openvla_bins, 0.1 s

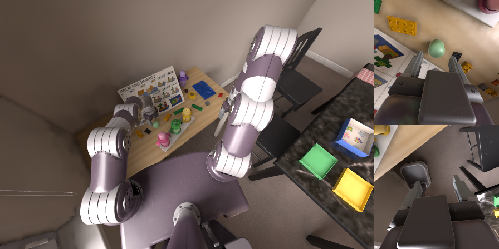R 241 -61 809, 0 46 89, 95 -28 15, 80. L -241 -30 988, 0 46 89, -45 79 -41, 68. Base. Camera 937, 0 -46 -89

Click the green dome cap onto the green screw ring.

128 128 128 128 128 128 218 129 132 135 128 128 128 184 128 128 128
